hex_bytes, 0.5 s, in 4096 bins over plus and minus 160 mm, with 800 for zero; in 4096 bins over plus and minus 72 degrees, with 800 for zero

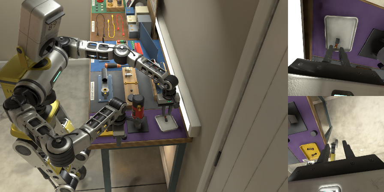R -69 1028 813, 0 100 0, 13 0 -99, 41. L 167 1098 1054, 0 100 0, -99 0 -15, 22. Base. Camera 1144, 3 68 73, 100 -4 0

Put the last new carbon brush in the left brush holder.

94A43AA33800800800A04809809940800800800CDD800800800
